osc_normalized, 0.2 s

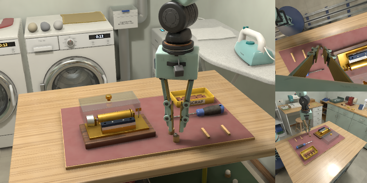R 451 -402 78, 1 0 -100, 92 -38 1, 20. Camera 755 580 652, -17 -90 -41, -98 20 -3

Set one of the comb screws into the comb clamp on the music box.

[-0.003, -0.002, -0.011, 0.000, 0.000, 0.000, 0.78]
